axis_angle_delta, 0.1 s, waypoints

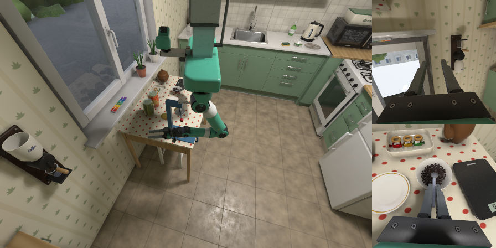R 189 -574 65, 63 -38 -67, -51 -86 0, 8. L 318 228 285, 99 8 -10, -8 100 0, 38. Base. Camera 27 908 1174, 5 -66 -75, -100 -7 0

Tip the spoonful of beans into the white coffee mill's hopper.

right position: -0.1 -0.1 0.0; rotation: 0.89 0.46 -0.01 0.9; gripper: 0.0
left position: 0.0 0.0 0.0
base: 0.0 0.0 0.0
